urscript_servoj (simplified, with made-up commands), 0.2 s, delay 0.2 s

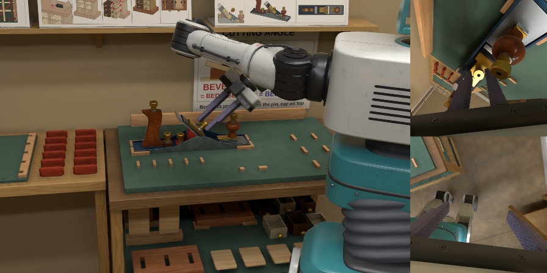R joints 123 55 -80 129 -51 104 -98, 269 -200 302, 0 0 -100, 0 -100 0, 128. L joints 99 65 -117 108 72 -113 25, 338 502 95, -31 63 -71, -39 -77 -51, 28. Torso joints 361. Base. Camera -977 162 682, 88 23 -42, 27 -96 4
right: servoj([2.1437, 0.9530, -1.3990, 2.2597, -0.8889, 1.8202, -1.7154])
right: rq_move(0)
left: servoj([1.7223, 1.1325, -2.0442, 1.8805, 1.2487, -1.9675, 0.4361])
left: rq_move(200)
set_torso([0.361])
set_base([0.000, 0.000, 0.0000])

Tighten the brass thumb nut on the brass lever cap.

right: servoj([2.1453, 0.9520, -1.3979, 2.2573, -0.8869, 1.8222, -1.7155])
left: servoj([1.7205, 1.1352, -2.0431, 1.8863, 1.2477, -1.9664, 0.8463])
set_torso([0.360])
